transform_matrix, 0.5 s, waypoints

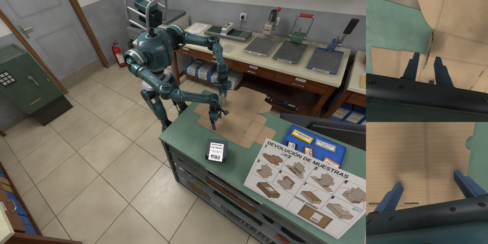R 644 -115 866, 17 3 -98, 18 -98 0, 105. L 574 77 953, 9 6 -99, 100 1 9, 31. Base. Camera 981 -793 1786, -45 46 -76, 78 61 -10
right matrix: 0.968 0.183 0.173 0.644 0.181 -0.983 0.031 -0.115 0.176 0.001 -0.984 0.866; gripper: 0.105
left matrix: -0.013 0.996 0.091 0.574 0.998 0.008 0.060 0.077 0.059 0.091 -0.994 0.953; gripper: 0.031
base: 0.000 0.000 0.000

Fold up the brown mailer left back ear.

right matrix: 0.968 0.189 0.167 0.642 0.188 -0.982 0.022 -0.115 0.168 0.010 -0.986 0.858
left matrix: -0.008 1.000 0.015 0.589 0.998 0.007 0.062 0.081 0.062 0.016 -0.998 0.875; gripper: 0.036
base: -0.001 0.000 0.000
